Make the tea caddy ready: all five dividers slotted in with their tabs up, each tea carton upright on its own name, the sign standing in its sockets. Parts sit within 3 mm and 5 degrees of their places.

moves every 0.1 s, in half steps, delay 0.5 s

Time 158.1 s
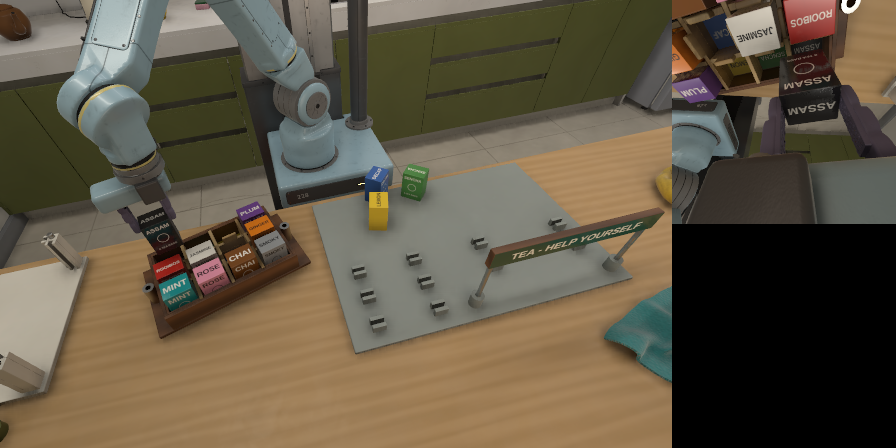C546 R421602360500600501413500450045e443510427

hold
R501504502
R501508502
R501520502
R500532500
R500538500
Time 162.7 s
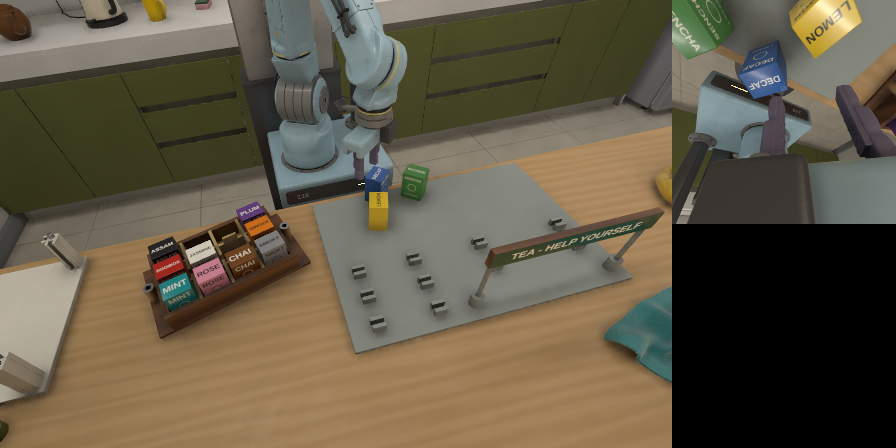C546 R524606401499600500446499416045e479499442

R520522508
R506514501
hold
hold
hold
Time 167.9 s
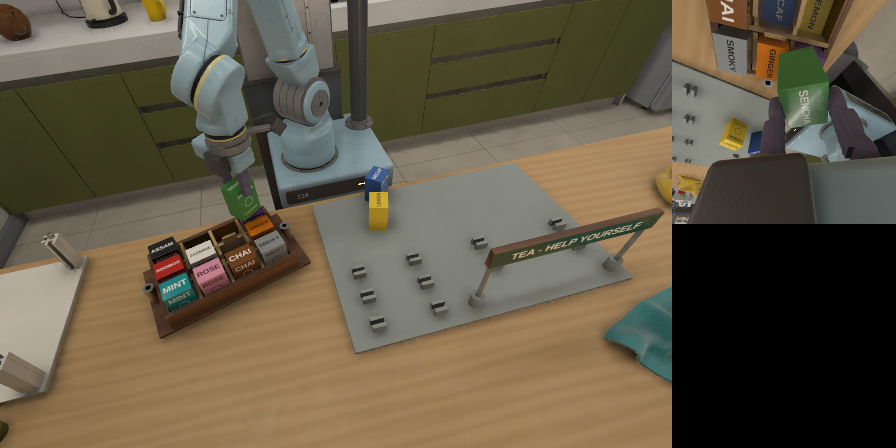C546 R450597368500600501427499568036e461502436

R476526490
R492518496
hold
R500502500
R501500502
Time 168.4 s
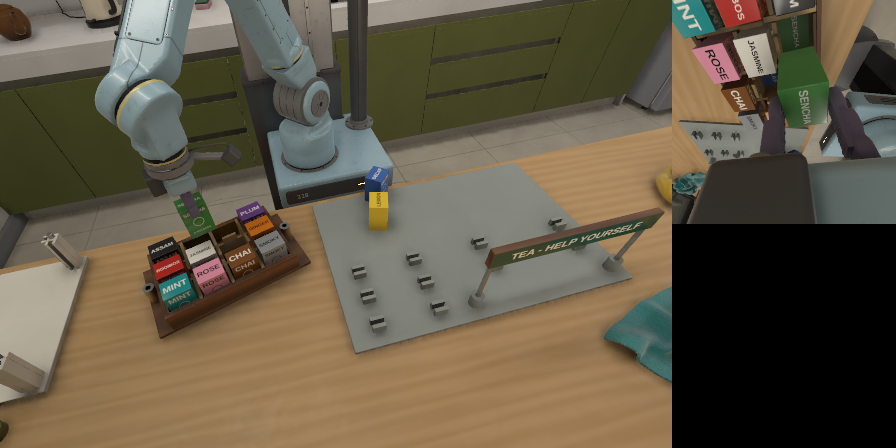C546 R432601360499600501449498586036e452507426

hold
hold
R500504500
R502508499499500498500
R502516499
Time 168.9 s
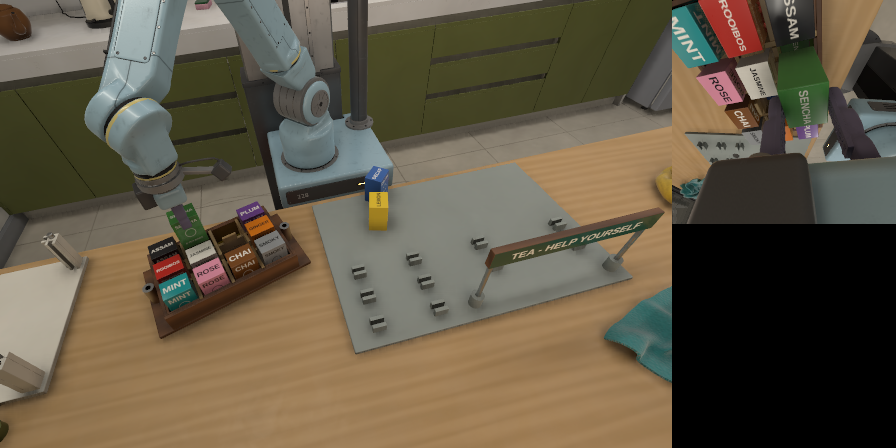C546 R430605360499600501450499586036e451508424

R500522500
R498530501
R500532503
R500532503
R498530501e485510489
R499526498e486510491
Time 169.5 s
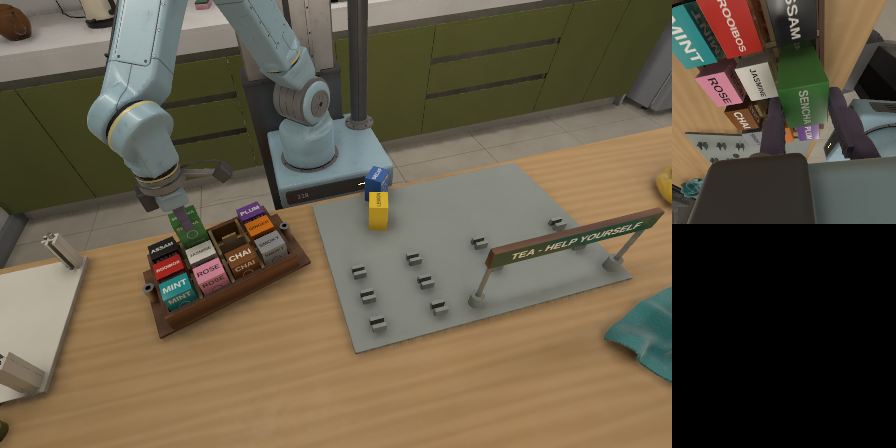C546 R430607360500600501450499586036e450509423

R500522500
R503516498
R502512499
hold
R500502500
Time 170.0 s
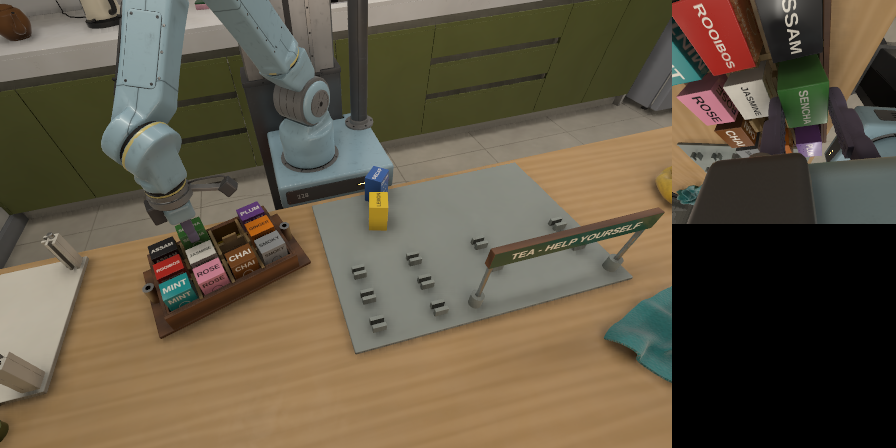C546 R430615360500600501450499586036e446512420

hold
hold
R500500500500498500510
R500500500500498500507
R500500500500500500500
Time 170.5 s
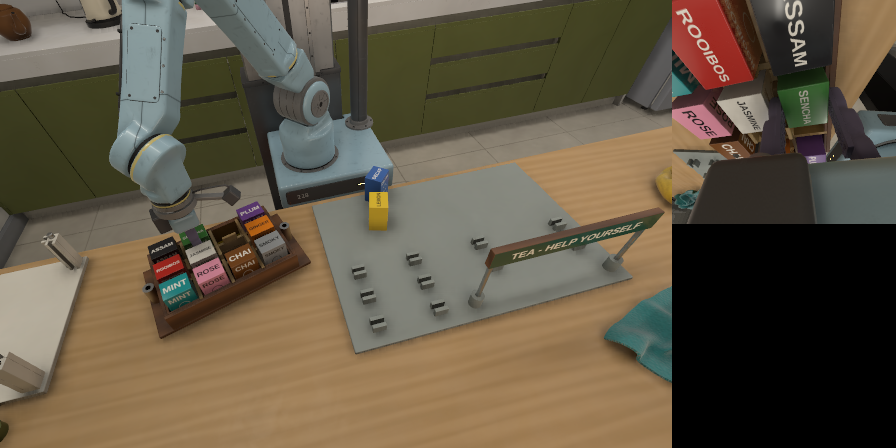C546 R430619360500600501450499586036e446513418

hold
R500498500
R500488500
R503478500
R512464503
R526454508
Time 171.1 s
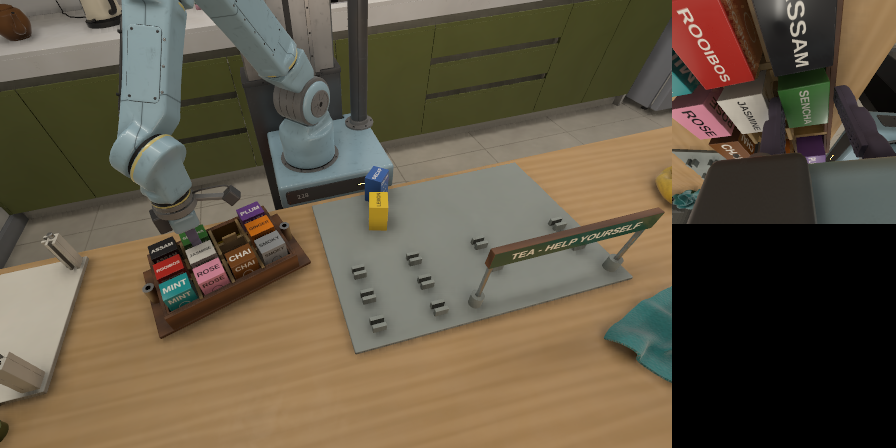C546 R430619360500600501449499586044e446513418

R552456521500494500500
R576468534500488500500
R591478540500486500500
R594486541500484500500
R597492541500482500500
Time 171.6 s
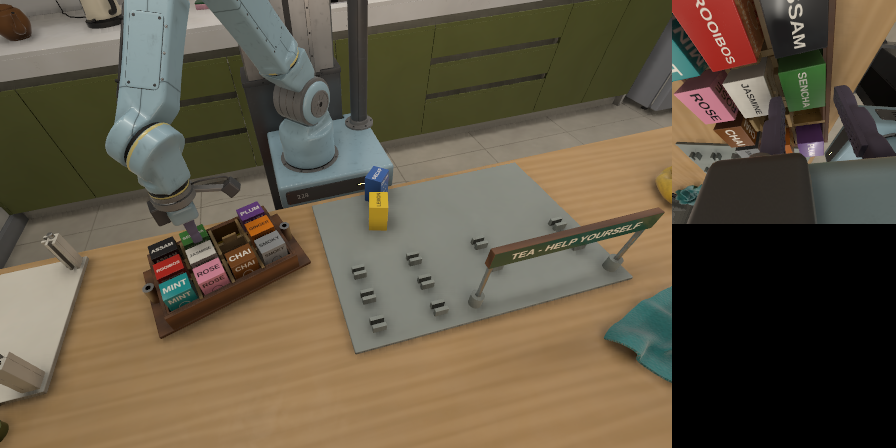C546 R433611361500600501449499586044e449509422

R598496543502482499500
R598498543502482499500
R595500542500482500500
R597500541500482500500
R598500543500482500500
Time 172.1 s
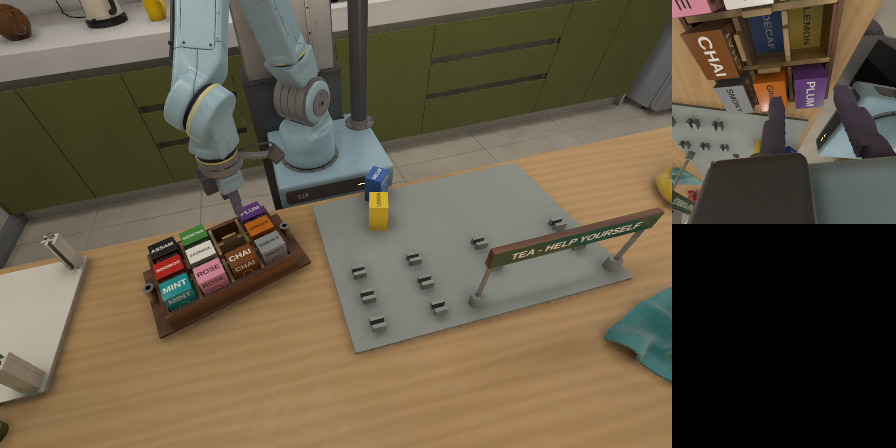C546 R459605372500600500437500578044e463502433

R597500541502482499500
R595500542502482499500
R597502541502482499500
R597504541500484500500
R597508541500484500500
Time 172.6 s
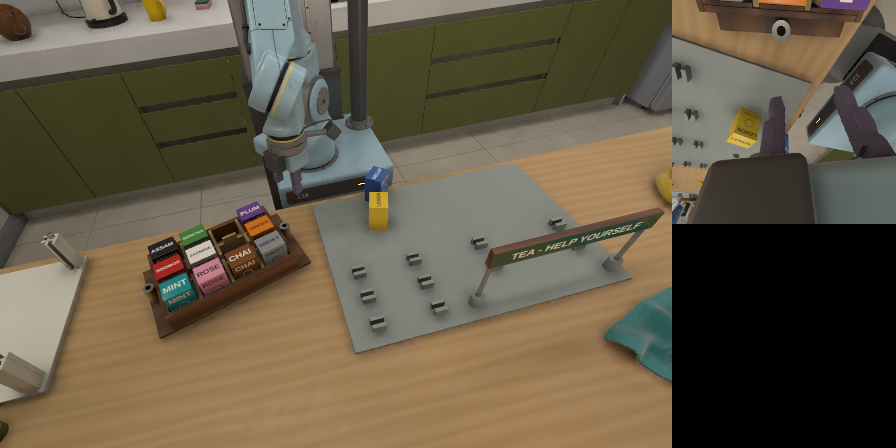C546 R483605382499600500426499567044e473499442

R595512542500482497500
R583516536500486497500e509506471
R567522528
R541524515500498500500
R520522508
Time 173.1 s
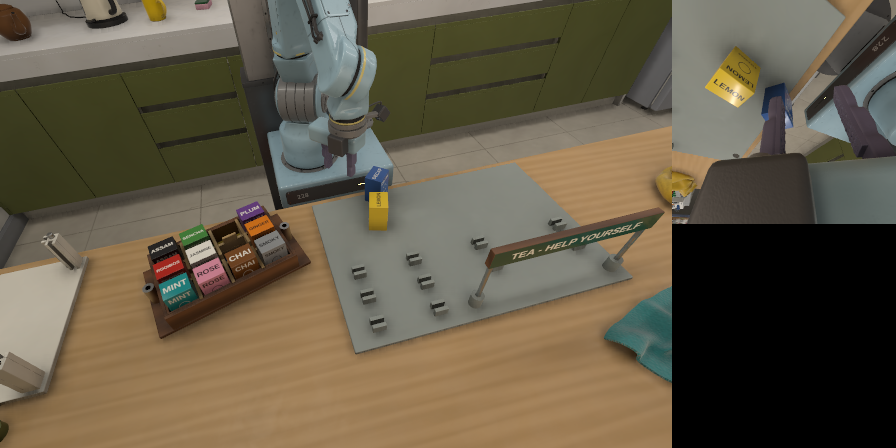C546 R511607395499600501415499553044e480499445

R506512501
hold
hold
R499506498
R499514498
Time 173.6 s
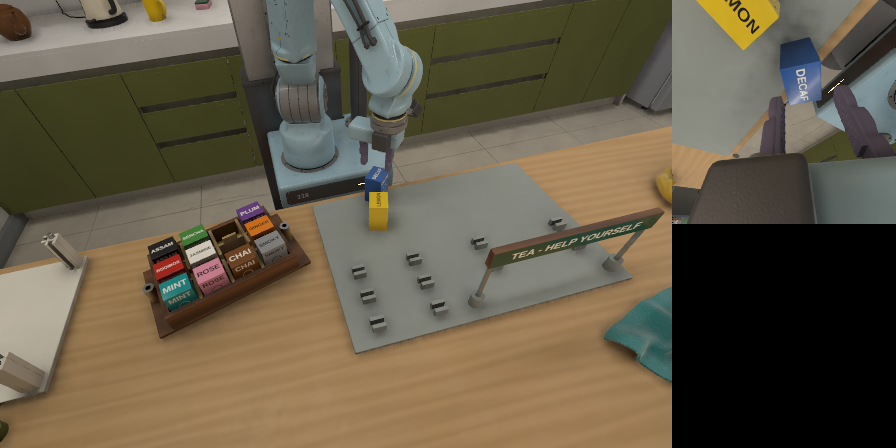C546 R524612400499600501413499549044e482500437

R498524501
R498530501502500499500
R498524501
R497516500
R497508502
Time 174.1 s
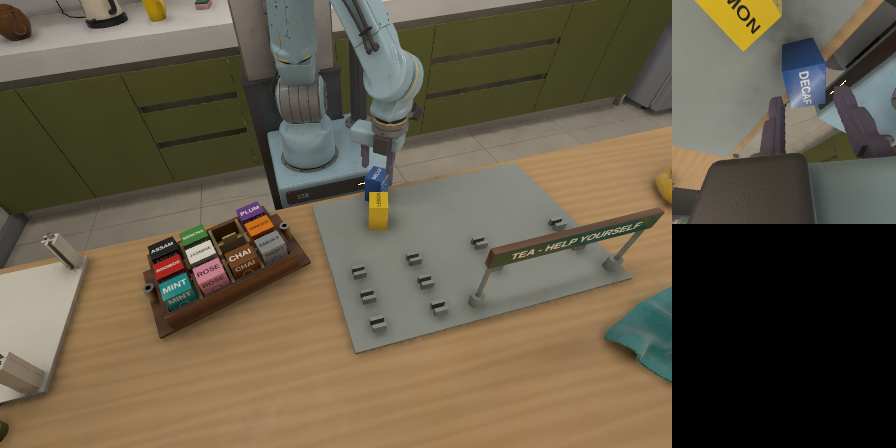C546 R524613400499600501413499549044e482501435

hold
hold
hold
R500500500500500500492
hold
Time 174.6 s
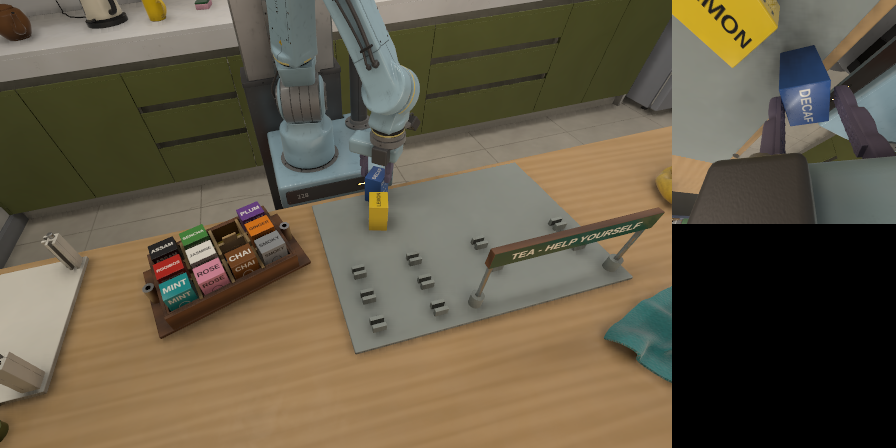C546 R523619400500600501413499549044e483503429

hold
hold
R500500500500500500496
hold
R502498499
R500488500
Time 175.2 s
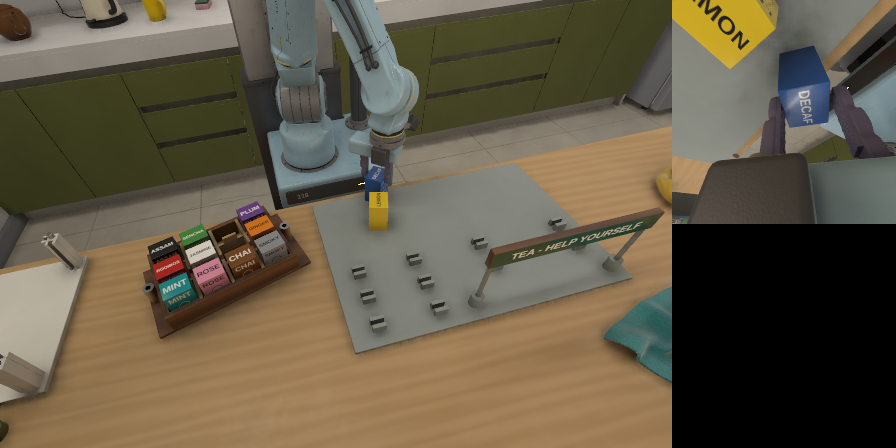C546 R523619400500600501413499549037e483503430

R500476500
R496456498
R488438494
R467428482500502500500
R448428469500508500500
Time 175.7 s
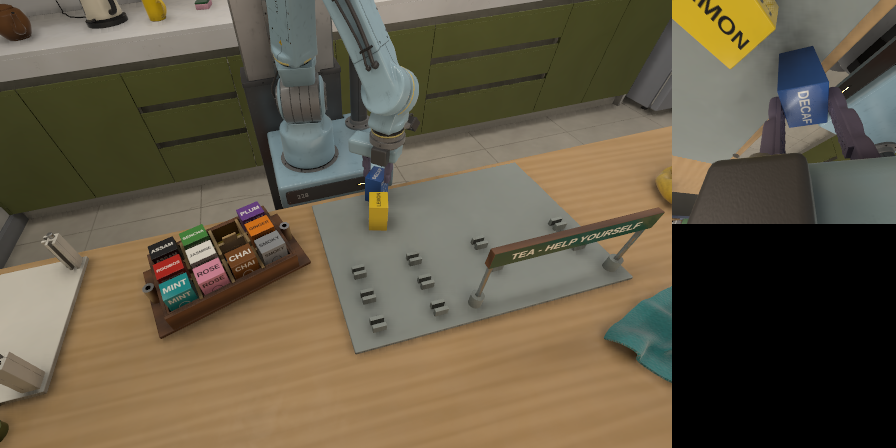C546 R523619400500600502413499549036e483502431

R430442457500514500500
R416458449500518500500
R410476447500520500500
R406484445500522503500
R407492444500522503500
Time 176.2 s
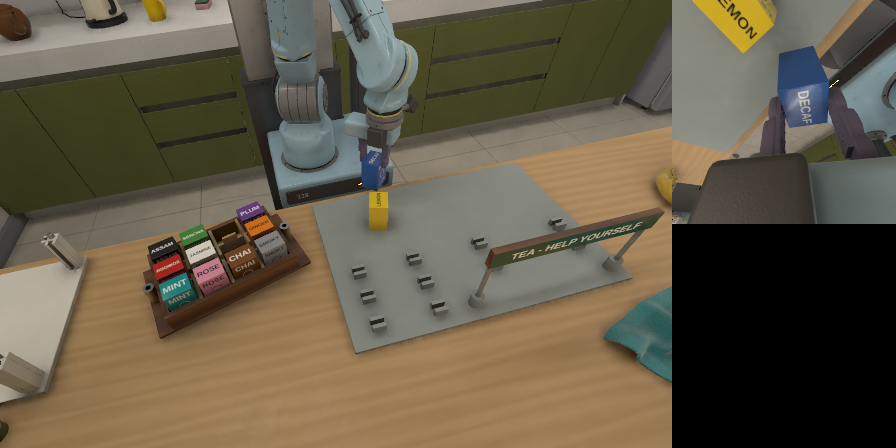C546 R518604397500600501413500550036e481498448

R406496442500522500500
R406500445500520500500
R406500445498522501500
R409504445498522501500
R407506444498522501500e453516452
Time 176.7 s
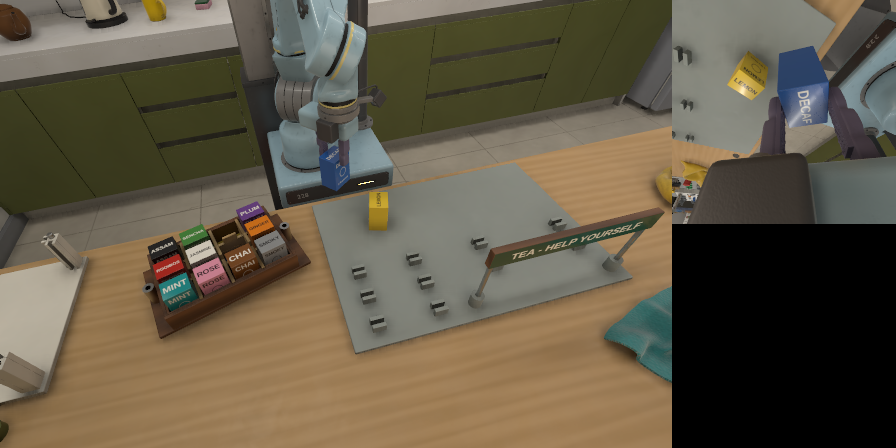C546 R495595384500600501424499565036e477498448

R407512444500520500500
R412516447500520500500
R424526454500516500500
R439532463498510501500
R462532478
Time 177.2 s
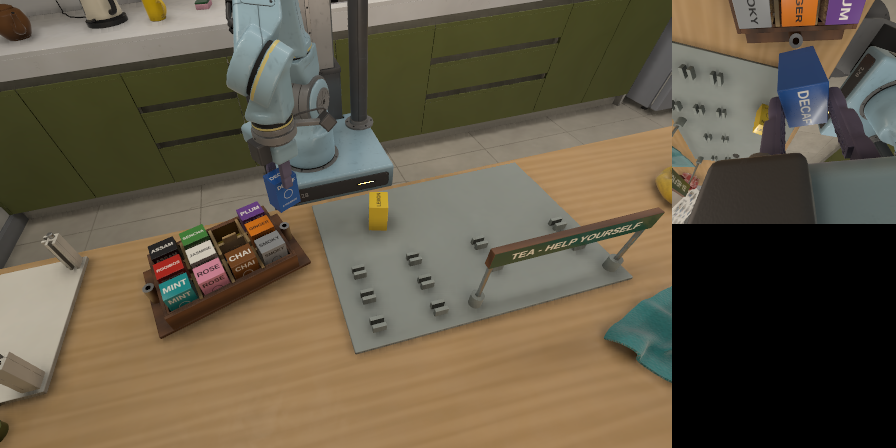C546 R470595369501600501438500579036e467501436

R485526493
R497514500
hold
hold
R503506500
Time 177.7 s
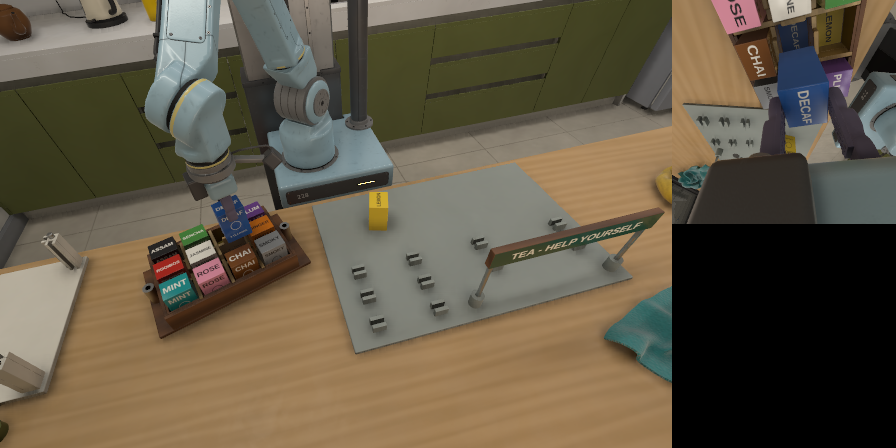C546 R449602357501600501450500586036e457507424

R502512499503500500500
R502518499
R500524500
R500528503
R497532502
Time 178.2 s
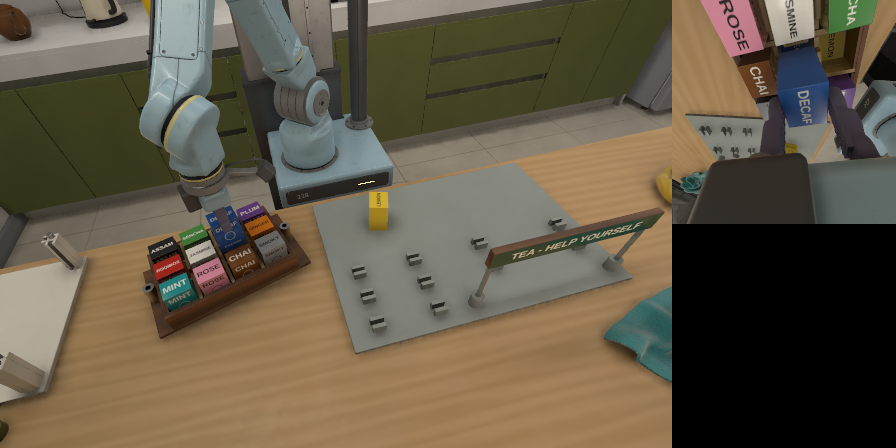C546 R449605356500600500449500586036e456507423

R498532501
R498530501
R500524500
R502522499
R502518499
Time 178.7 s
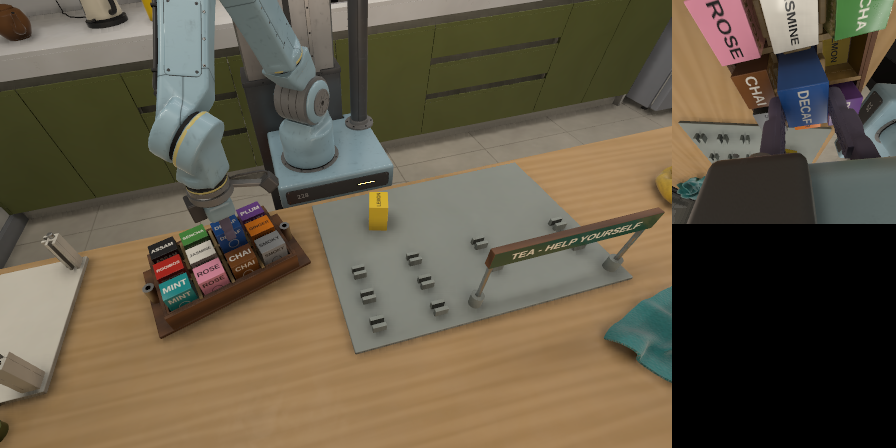C546 R449611356500600502449499586036e455509419

R502512499
R502506499
hold
hold
R500500500500500500510
